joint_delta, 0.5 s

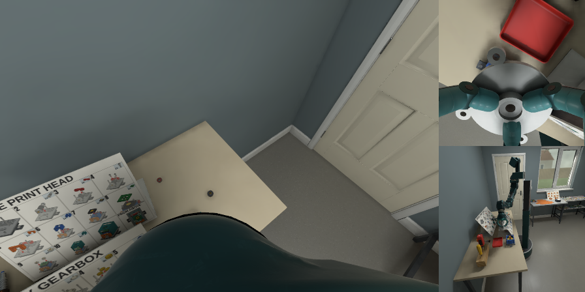R joints -90 52 63 16 -74 159, 47 623 207, -3 6 -100, 38 -92 -7, 25, tips 0 -23 136, 18 10 136, -17 10 136. Torso joints 752. Base. Camera 100 -16 785, 55 -13 -82, -23 -97 0

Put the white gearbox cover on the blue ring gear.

R431460442463584518485t500504498i496494496m503495497 B500500500
